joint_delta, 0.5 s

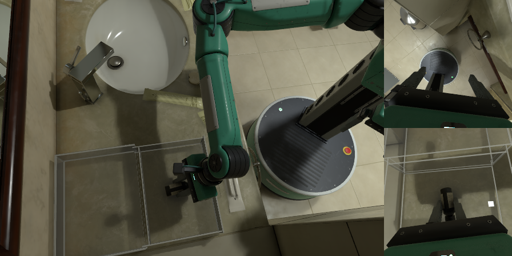R joints 77 53 -87 96 -129 81 -94, 687 -394 24, 39 -32 -86, -63 -77 0, 27. L joints 89 5 -76 120 -84 103 -65, 341 -68 177, 0 0 -100, 0 -100 0, 110. Torso joints 547. Camera 797 -354 756, -35 -14 -92, -56 82 9

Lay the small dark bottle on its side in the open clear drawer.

R499500499503495499504531
